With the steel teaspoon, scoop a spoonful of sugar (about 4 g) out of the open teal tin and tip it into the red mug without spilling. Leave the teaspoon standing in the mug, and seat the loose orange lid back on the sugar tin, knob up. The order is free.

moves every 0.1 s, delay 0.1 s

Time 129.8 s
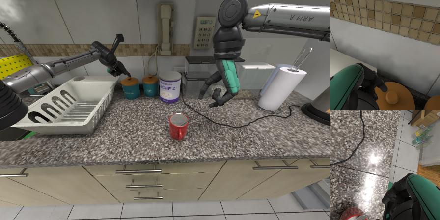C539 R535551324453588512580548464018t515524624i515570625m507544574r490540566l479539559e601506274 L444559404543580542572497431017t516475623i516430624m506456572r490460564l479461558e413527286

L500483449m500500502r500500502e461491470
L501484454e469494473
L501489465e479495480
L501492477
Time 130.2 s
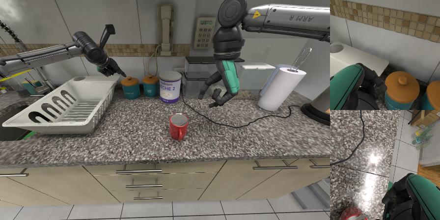C539 R535551324453588512580548464018t515524624i515570625m507544574r490540566l479539559e601506274 L444552384543580542573497431027t515482624i515424625m506456574r490460566l479461559e396522274

L500497489
hold
L500500500
hold
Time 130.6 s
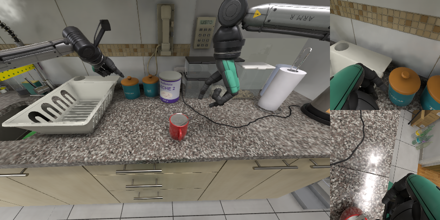C539 R535551324453588512580548464018t515524624i515570625m507544574r490540566l479539559e601506274 L444549378543580541572496431028t515483624i515424625m506456574r490460566l479461559e393521271

hold
hold
hold
hold
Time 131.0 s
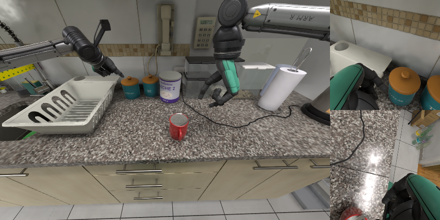C539 R535551324453588512580548464018t515524624i515570625m507544574r490540566l479539559e601506274 L444549378543580541572496431028t515483624i515424625m506456574r490460566l479461559e393521271

hold
hold
hold
